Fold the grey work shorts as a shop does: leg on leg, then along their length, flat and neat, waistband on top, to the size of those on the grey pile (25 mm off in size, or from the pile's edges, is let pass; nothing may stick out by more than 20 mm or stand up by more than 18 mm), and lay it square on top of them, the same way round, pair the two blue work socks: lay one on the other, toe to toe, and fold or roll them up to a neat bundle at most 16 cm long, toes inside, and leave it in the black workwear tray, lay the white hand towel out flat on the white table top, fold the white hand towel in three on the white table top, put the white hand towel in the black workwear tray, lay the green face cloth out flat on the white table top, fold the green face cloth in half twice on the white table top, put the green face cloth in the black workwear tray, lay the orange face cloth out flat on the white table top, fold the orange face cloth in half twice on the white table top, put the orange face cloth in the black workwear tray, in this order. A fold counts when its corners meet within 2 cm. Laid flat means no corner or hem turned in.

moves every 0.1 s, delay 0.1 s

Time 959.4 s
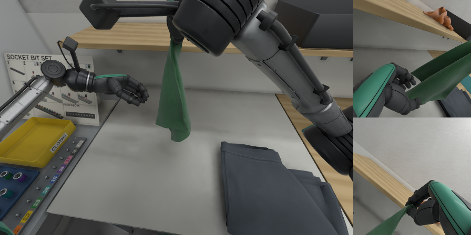C545 R497524339494577564493436576000t516543623i523554626m505553625r488548622l472550609e572553291 L468568344578546458460486409030t514476625i521431626m504430625r487430622l473428609e385568268 E508538

hold
hold
hold
hold
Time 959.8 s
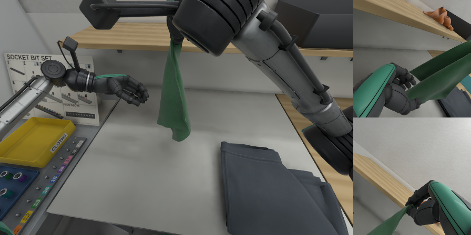C545 R497524339494577564493436576000t516543623i523554626m505553625r488548622l472550609e572553291 L468568344578546458460486409030t514476625i521431626m504430625r487430622l473428609e385568268 E508538

hold
hold
hold
hold
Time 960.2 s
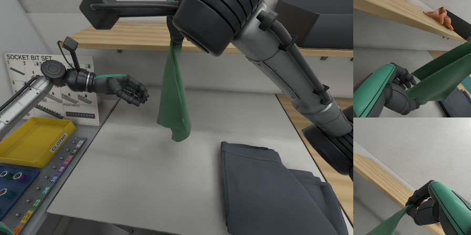C545 R497524339494577564493436576000t516543623i523554626m505553625r488548622l472550609e572553291 L468568344578546458460486409030t514476625i521431626m504430625r487430622l473428609e385568268 E508538

hold
hold
hold
hold
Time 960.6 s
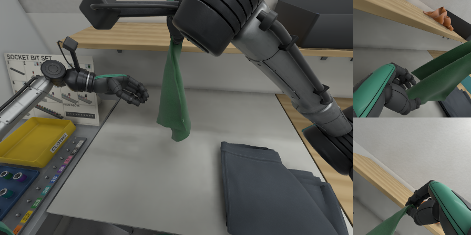C545 R497524339494577564493436576000t516543623i523554626m505553625r488548622l472550609e572553291 L468568344578546458460486409030t514476625i521431626m504430625r487430622l473428609e385568268 E508538

hold
hold
hold
hold
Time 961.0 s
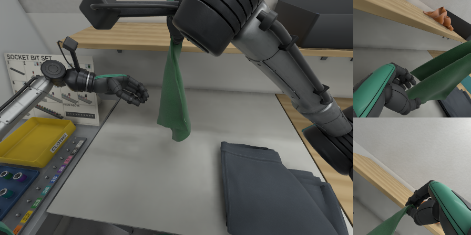C545 R497524339494577564493436576000t516543623i523554626m505553625r488548622l472550609e572553291 L468568344578546458460486409030t514476625i521431626m504430625r487430622l473428609e385568268 E508538

hold
hold
hold
hold
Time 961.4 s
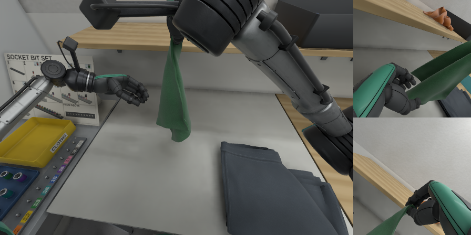C545 R497524339494577564493436576000t516543623i523554626m505553625r488548622l472550609e572553291 L468568344578546458460486409030t514476625i521431626m504430625r487430622l473428609e385568268 E508538

hold
hold
hold
hold
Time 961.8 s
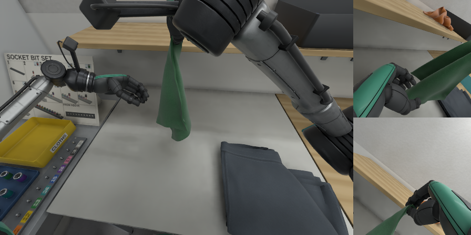C545 R497524339494577564493436576000t516543623i523554626m505553625r488548622l472550609e572553291 L468568344578546458460486409030t514476625i521431626m504430625r487430622l473428609e385568268 E508538

hold
hold
hold
hold
hold
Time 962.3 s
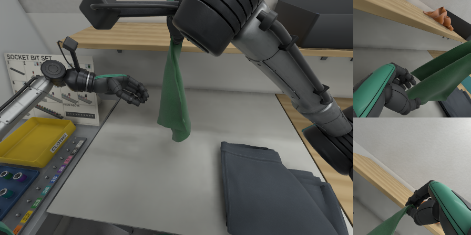C545 R497524339494577564493436576000t516543623i523554626m505553625r488548622l472550609e572553291 L468568344578546458460486409030t514476625i521431626m504430625r487430622l473428609e385568268 E508538

hold
hold
hold
hold
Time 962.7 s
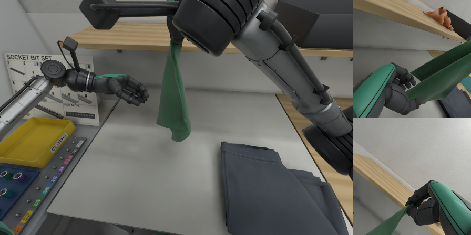C545 R497524339494577564493436576000t516543623i523554626m505553625r488548622l472550609e572553291 L468568344578546458460486409030t514476625i521431626m504430625r487430622l473428609e385568268 E508538

hold
hold
L504501508500500499500
L509502517501500498500t501499500m500501500r500501500
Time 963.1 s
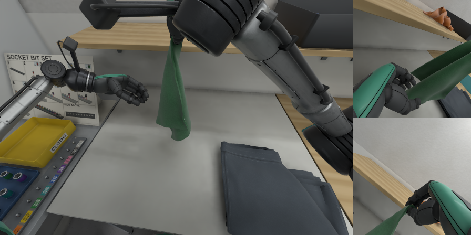C545 R497524339494577564493436576000t516543623i523554626m505553625r488548622l472550609e572553291 L468568344578546458460486409030t514476625i521431626m504430625r487430622l473428609e385568269 E508538

L511502522502500497500
L511502522502500497500l500501500
L511502521502500498500
L511502520503500498500i500501500
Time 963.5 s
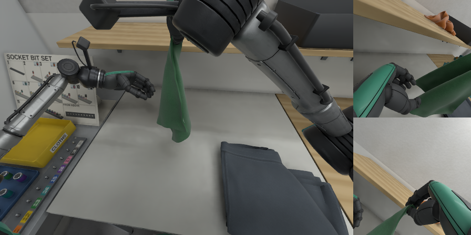C545 R497524339494577564493436576000t516543623i523554626m505553625r488548622l472550609e572553291 L472569353580544459459490409029t515475625i521431626m504431625r487431622l472429609e391571275 E508538

L511503520503500497500
L510502519502500497500
L507501512
hold
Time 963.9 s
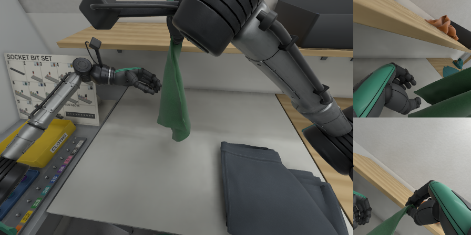C545 R497524339494577564493436576000t516543623i523554626m505553625r488548622l472550609e572553291 L477570362581542459458494410028t515475625i521432625m504431625r487431622l472429609e399573282 E508538

hold
hold
hold
hold
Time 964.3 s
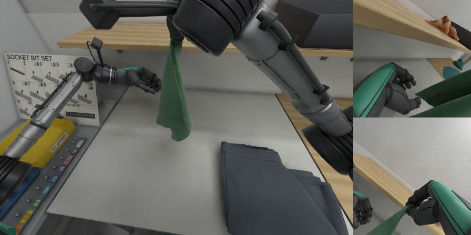C545 R497524339494577564493436576000t516543623i523554626m505553625r488548622l472550609e572553291 L477570362581542460458494409028t515475625i521432625m504431625r487431622l472429609e400573283 E508538

hold
hold
hold
hold
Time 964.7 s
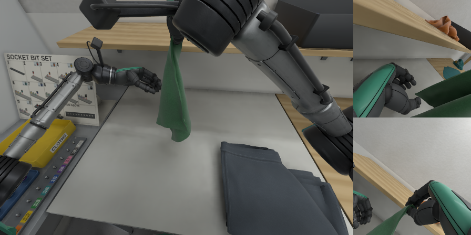C545 R497524339494577564493436576000t516543623i523554626m505553625r488548622l472550609e572553291 L477570362581542460458494409028t515475625i521432625m504431625r487431622l472429609e400573283 E508538

hold
hold
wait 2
L507506500
L515512500e504503501
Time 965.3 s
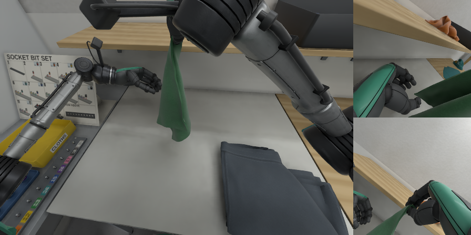C545 R497524339494577564493436576000t516543623i523554626m505553625r488548622l472550609e572553291 L477570362581542460458494409028t515475625i521432625m504431625r487431622l472429609e400573283 E508538

L518514500
L517512500t500499500m500501500r500501500
L517512496
L517510492i500501500l500501500
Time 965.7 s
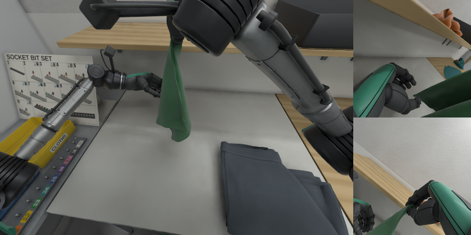C545 R497524339494577564493436576000t516543623i523554626m505553625r488548622l472550609e572553291 L485576362581542460458494409028t515475625i521432625m504432625r487431622l472429609e403575284 E508538

L517508489
L516508489
L510505494
hold
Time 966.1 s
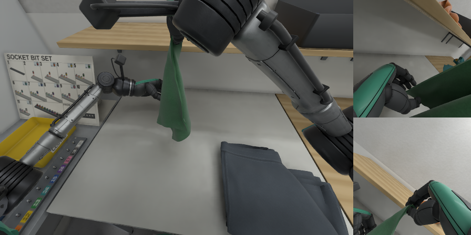C545 R497524339494577564493436576000t516543623i523554626m505553625r488548622l472550609e572553291 L492580358581542460458494409027t515474625i521433625m504432625r487432622l472430609e404578282 E508538

hold
hold
Lt500497500i500503500m500503500r500503500l500502500
Lt500494500i500505500m500505500r500505500l500505500
Li500505500m500505500r500506500
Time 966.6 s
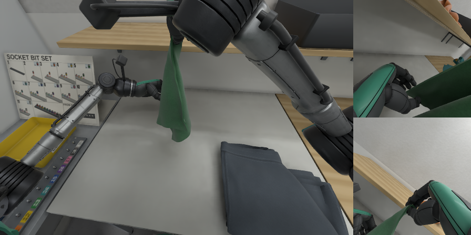C545 R497524339494577564493436576000t516543623i523554626m505553625r488548622l472550609e572553291 L492580358581542460458494409024t515473625i521434626m504434625r487433622l472431609e404578282 E508538

Lt500497500i500502500r500505500l500505500
Lt500493498i500504499m501502499
Lt499498500i500502500m500502500l500501500
Lt500495498i500503499m500502499r500505500l500505500
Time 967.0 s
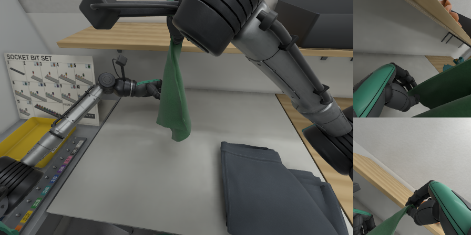C545 R497524339494577564493436576000t516543623i523554626m505553625r488548622l472550609e572553291 L492580358581542460458494409012t516466624i521439625m504438625r487439622l472437609e404578282 E508538

Lt500501500i500500501m500501500r500502500l500501500
Lt500497500i500504500m500505500r500506500l500505500
Lt500499501r500506500l500505500
Lt500498501i500506500
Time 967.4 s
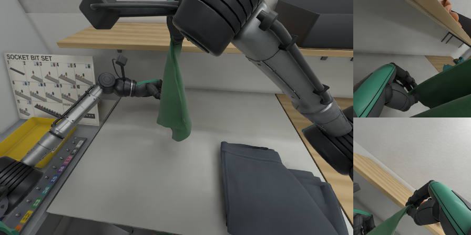C545 R497524339494577564493436576000t516543623i523554626m505553625r488548622l472550609e572553291 L492580358581542460458494409008t515464624i521442626m504441625r487443622l472440609e404578282 E508538

Lt500497500i500505500m500505500r501506500l501505500
Lt500496500i500505500m500505500r501506500l501505500
Lt500495500i500506499m500505500l500505500
Lt500494500i500507499m500505500l500505500
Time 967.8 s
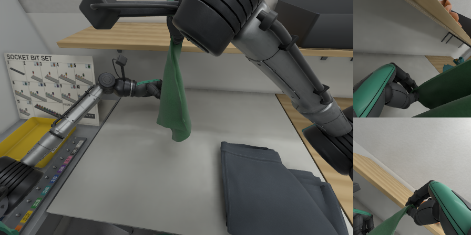C545 R497524339494577564493436576000t516543623i523554626m505553625r488548622l472550609e572553291 L492580358581542460458494409002t515464625i521446626m504447626r488451622l473447609e404578282 E508538

Li500507498m500506499
Lt500489497m500503499
Lt502473489i498515494m501507496
Lt504460480i497522490m501510494
Lt505456476i497525488m501512493
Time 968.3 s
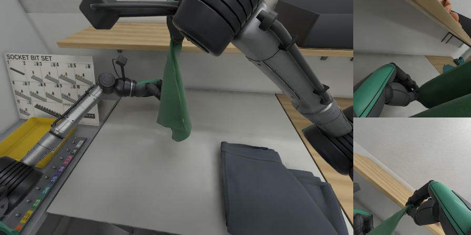C545 R497524339494577564493436576000t516543623i523554626m505553625r488548622l472550609e572553291 L492580358581542460458494409000t516463626i522447626m504449626r488453622l472451609e404578282 E508538

hold
hold
Lm503510495
hold
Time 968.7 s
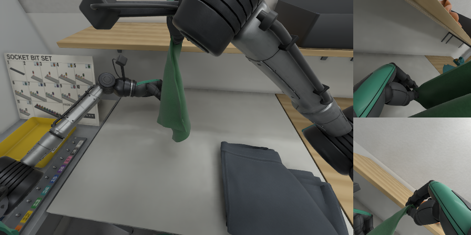C545 R497524339494577564493436576000t516543623i523554626m505553625r488548622l472550609e572553291 L492580358581542460458494409000t515461625i521446627m502451625r488453622l472451609e404578282 E508538

hold
Lt505457476i497526487
hold
hold
hold
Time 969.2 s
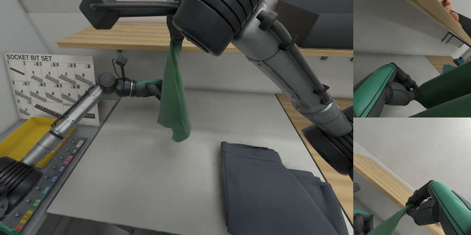C545 R497524339494577564493436576000t516543623i523554626m505553625r488548622l472550609e572553291 L492580358581542460458494409000t516460625i522446627m502451625r488453622l472451609e404578282 E508538

hold
hold
R503502499500495500500e511503496 L491496499503499504500
R506504498500490500500e520508491 L481493498506499508500
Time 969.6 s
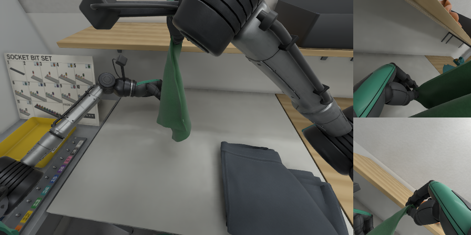C545 R497524339493577564492436576000t516543623i523554626m505553625r488548622l472550609e572553291 L492580358581543460458494409000t516460625i522446627m502451625r488453622l472451609e404578282 E508538

R508505498500489500500 L477492498507499509500
R508505498499489500500 L477492499507499509500
R507505498499488500500 L477493499507499510500
R507505499499488500500 L478492498507499510500
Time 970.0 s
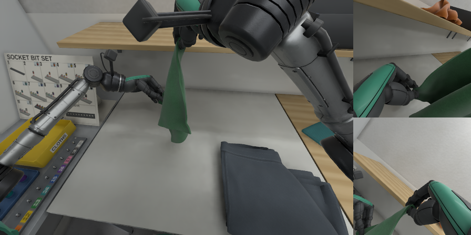C545 R500526339483577561479437574000t516543623i523554626m505553625r488548622l472550609e580557286 L481577358575558467461498408000t516460625i522446627m502451625r488453622l472451609e397574280 E508538

R508508498499489500500 L480490495508498510500
R508511496499489500500 L482487492508498511500
R508512495499489500500 L483486490508498512500
R508512495499489500500 L483487490509498512500
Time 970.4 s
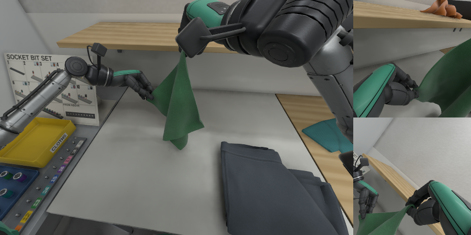C545 R503530337473578556466438570000t516543623i523554626m505553625r488548622l472550609e588562280 L473573356565572477464503407000t516460625i522446627m502451625r488453622l472451609e390567277 E508538

R509512496499489500500 L483488490509498511500m503511494
R508512496499489500500 L483487491508498511500
R508512496499489499500 L484487491508498511500
R508513496499489499500 L485486490509497512500
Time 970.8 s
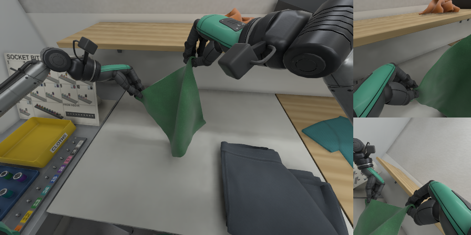C545 R506536335465579550455439565000t516544623i523554626m505553625r488548622l472550609e596566272 L465568352552585490466509406000t516460625i522446627m502451625r488453622l472451609e382560272 E508538

R507514495499489500500 L488485487508496512500
R506513495499489500500 L491483484508496512500
R505514495499489499500 L493482484508496513500
R504514496499489499500 L494482484508495513500
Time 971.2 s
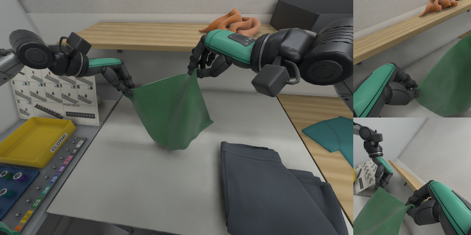C545 R509542333458580543444440557000t516544623i523554626m505553625r488548622l472550609e602567265 L459562347536593504469516406000t516459625i522445627m502450625r488453622l472451609e377550266 E508538

R505514496499489499500 L494482484508495513500
R505513495499489499500 L494482484508495513500
R505513495499489499500 L494482484508495513500
R504513496499490500500 L495484485507496512500
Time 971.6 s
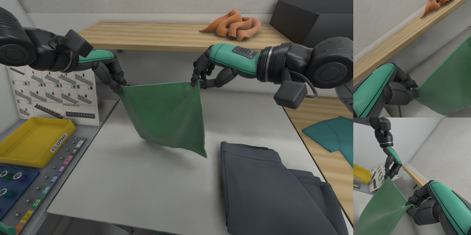C545 R511548331453581535434442547000t516544623i523554626m505552625r488548622l472550609e605568260 L456554340516597518473522406000t516459625i522445627m502450625r488453622l472451609e375544264 E508538

R503508498499494500500 L497490491504497507500
R501502499 L499497497
hold
L499500500
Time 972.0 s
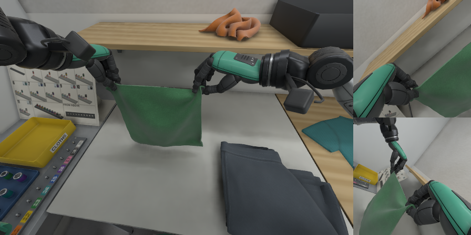C545 R512551330451582531430442543000t516544623i523554626m505553625r488548622l472550609e606569258 L454551337507597524475525406000t516459625i522445627m502450625r488453622l472451609e375543265 E508538

hold
hold
hold
hold
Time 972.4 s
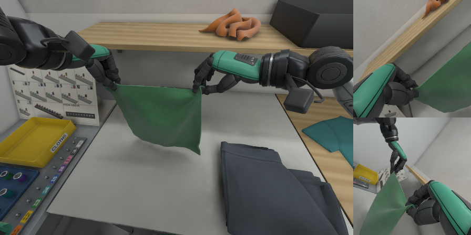C545 R511551330451582531430442543000t516544623i523554626m505553625r488548622l472550609e606569258 L454551337507597524475525406000t516459625i522445627m502450625r488453622l472451609e375543265 E508538

hold
hold
hold
hold
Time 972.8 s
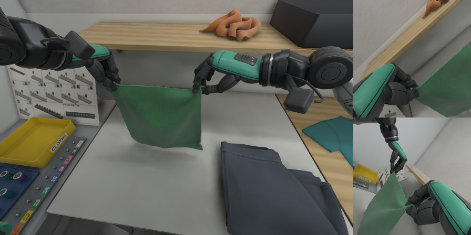C545 R511551330451582531430442543000t516544623i523554626m505553625r488548622l472550609e606569258 L454551337507597524475525406000t516459625i522445627m502450625r488453622l472451609e375543265 E508538

hold
hold
hold
hold
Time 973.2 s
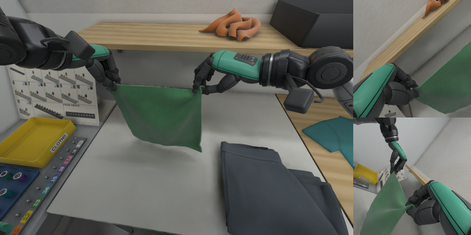C545 R511551330451582531430442543000t516544623i523554626m505553625r488548622l472550609e606569258 L454551337507597524475525406000t516459625i522445627m502450625r488453622l472451609e375543265 E508538

hold
hold
hold
hold
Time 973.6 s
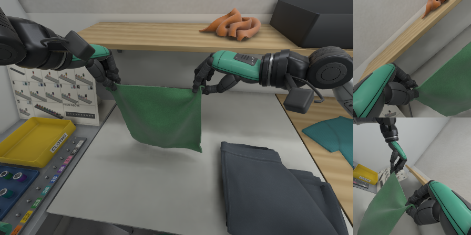C545 R511551330451582531430442543000t516544623i523554626m505553625r488548622l472550609e606569258 L454551337507597524475525406000t516459625i522445627m502450625r488453622l472451609e375543265 E508538

hold
hold
hold
hold
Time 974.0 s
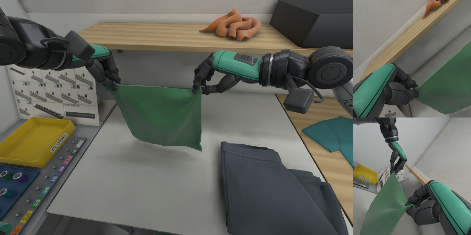C545 R511551330451582531430442543000t516544623i523554626m505553625r488548622l472550609e606569258 L454551337507597524475525406000t516459625i522445627m502450625r488453622l472451609e375543265 E508538

hold
hold
hold
hold
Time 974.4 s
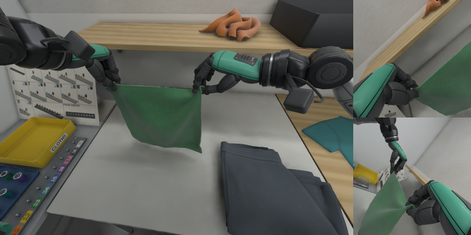C545 R511551330451582531430442543000t516544623i523554626m505553625r488548622l472550609e606569258 L454551337507597524475525406000t516459625i522445627m502450625r488453622l472451609e375543265 E508538

hold
hold
hold
hold
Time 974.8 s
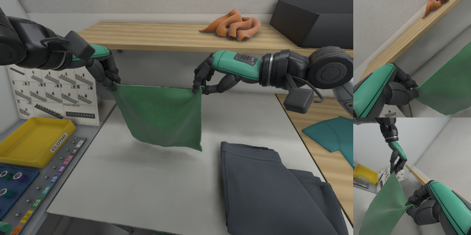C545 R511551330451582531430442543000t516544623i523554626m505553625r488548622l472550609e606569258 L454551337507597524475525406000t516459625i522445627m502450625r488453622l472451609e375543265 E508538

hold
hold
hold
hold
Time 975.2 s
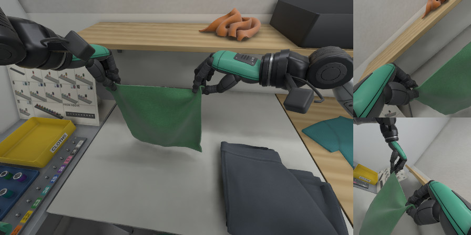C545 R512551330451582531430442543000t516544623i523554626m505553625r488548622l472550609e606569258 L454551337507597524475525406000t516459625i522445627m502450625r488453622l472451609e375543265 E508538

hold
hold
R499506496 L500506497500501501500
R499513493 L501512494
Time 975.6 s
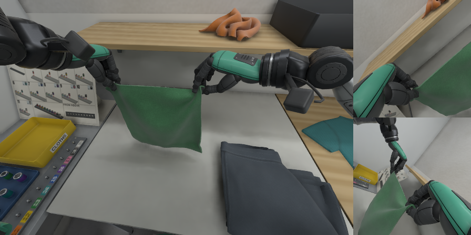C545 R511551330451582531431442543000t516544623i523554626m505553625r488548622l472550609e606569258 L454551337507597524474525407000t516459625i522445627m502450625r488453622l472451609e375543265 E508538

R499515491 L500514492
R499514493 L500514494
R500515503499501499500 L501515504
R501516514499502499500 L502516514
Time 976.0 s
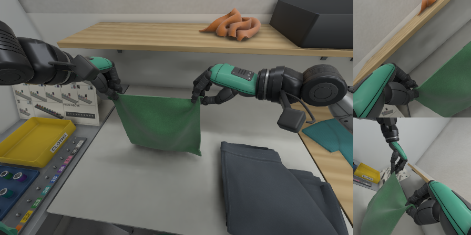C545 R511558327451582531431442543000t516544623i523554626m505553625r488548622l472550609e607571254 L454558335506597524474525407000t516459625i522445627m502451625r488453622l472451609e372539260 E508538

R502516519499503499500 L503516520
R502516520499504499500 L503516520
R502517519499504499500 L502517519499500501500
R502519518500503499500 L502518519
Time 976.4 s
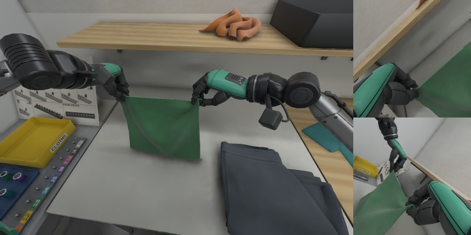C545 R512565335454583531432444548000t516544623i523554626m505553625r488548622l472550609e605573254 L455565343506597523474524407000t516459625i522445627m502451625r488453622l472451609e375547265 E508538

R503520519500503499500 L503519519
R503520519499504499500 L503520519499500500500
R503519519499504499500 L503520520
R503519519500504499500 L503519520
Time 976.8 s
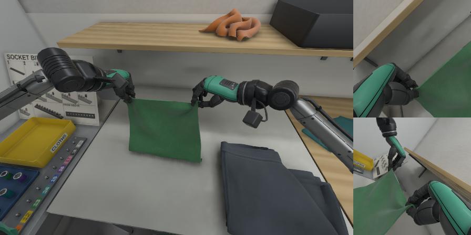C545 R513574344457584533434446552000t516544623i523554626m505553625r488548622l472550609e602576256 L457574352506598521473522406000t516459625i522445627m502451625r488453622l472451609e380555270 E508538

R502519519500504499500 L502519519500500501500e509510509
R502519519499504499500 L502519519499500501500e509509509
R502519519499503499500 L503519520
R503519520499503498500 L503519520499500500500
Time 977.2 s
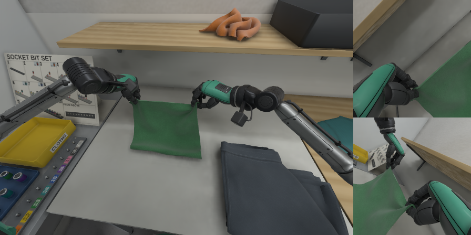C545 R514582352460585534436447556000t516544623i523554626m505553625r488548622l472550609e599578259 L458582360505598519473520406000t516459625i522445627m502451625r488453622l472451609e384560274 E508538

R503519520499503498500 L502520519
R503519519500503499500 L502519519
R503520519500503499500 L503519519499500500500
R503519519499503498500 L503518520
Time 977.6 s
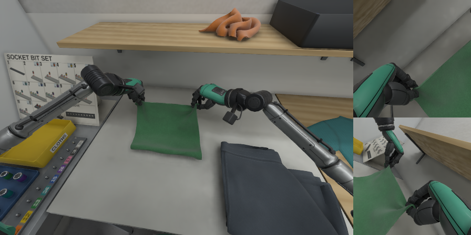C545 R515591361463586534437449559000t516544623i523554626m505553625r488548622l472550609e594580262 L459591369505598518473519406000t516459625i522445627m502451625r488453622l472451609e389565278 E508538

R503518519499503498500 L502518520500500501500
R502517518499503499500 L502518518500500501500
R501511511 L501511511
hold
